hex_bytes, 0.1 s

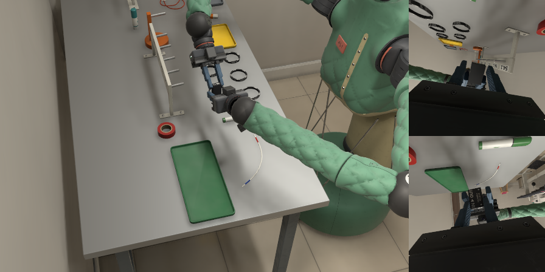R 28 1054 1223, 26 58 -77, 93 8 37, 29. L 36 1081 1206, -38 39 84, -92 -7 -39, 46. Camera 2021, -1 73 68, 100 1 0

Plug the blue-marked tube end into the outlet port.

804800802800800800FF48038057B4800800800952
